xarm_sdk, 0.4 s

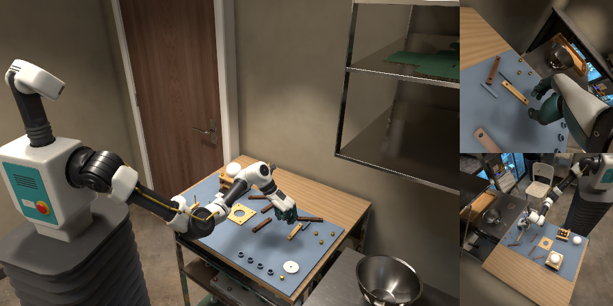R 406 -632 103, 1 0 -100, -12 -99 0, 26, tips 15 26 124, 24 67 125, 7 67 125, -10 40 66, -21 40 59. Base. Camera -629 -852 983, 81 34 -48, 36 -93 -5
arm.set_servo_cartesian([406.1, -632.4, 102.7, -179.8, -0.6, -7.1])
arm.set_gripper_position(227)
arm.move_thumb(14.7, 26.4, 124.1)
arm.move_index(23.9, 67.0, 125.0)
arm.move_middle(6.7, 67.1, 125.1)
arm.move_ring(-10.0, 40.3, 66.2)
arm.move_little(-21.1, 39.6, 59.1)
base.move(0.0, 0.0, 0.0)

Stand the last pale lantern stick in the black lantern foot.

arm.set_servo_cartesian([400.9, -659.9, 64.8, -180.2, -0.3, -16.9])
arm.set_gripper_position(224)
arm.move_thumb(14.9, 26.4, 124.1)
arm.move_middle(6.6, 67.2, 125.1)
arm.move_ring(-10.0, 40.3, 66.3)
arm.move_little(-20.8, 39.6, 59.1)
base.move(0.1, 0.0, 0.0)
